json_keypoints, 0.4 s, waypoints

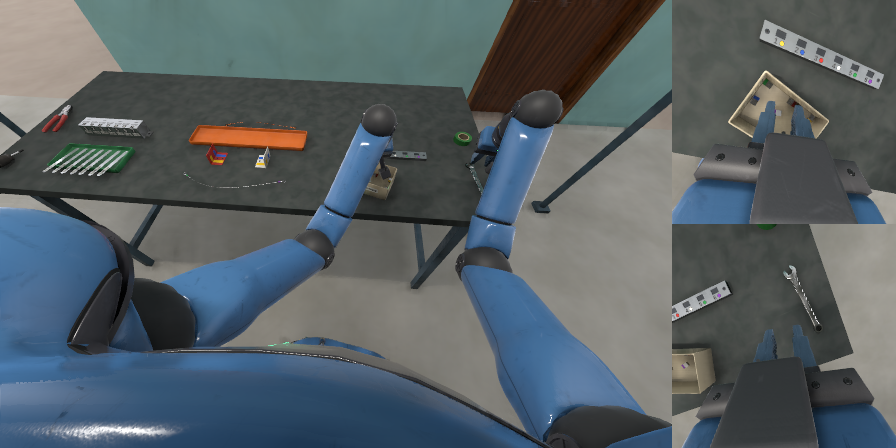R 706 -253 142, 44 -3 -90, -6 -100 0, 26. L 682 53 91, 45 5 -89, 30 -95 9, 26. Camera 98 17 616, 53 13 -84, 24 -97 0
{"right": {"points": [653.6, -250.2, 249.7, 707.2, -230.3, 141.7, 704.5, -276.3, 141.7]}, "left": {"points": [627.7, 46.7, 197.8, 688.5, 31.0, 93.0, 674.9, 74.7, 88.7]}}

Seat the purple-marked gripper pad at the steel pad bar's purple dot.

{"right": {"points": [653.7, -250.3, 249.2, 707.2, -230.3, 141.1, 704.6, -276.3, 141.2]}, "left": {"points": [617.7, 30.7, 122.9, 688.6, 30.3, 23.4, 674.1, 73.9, 23.5]}}
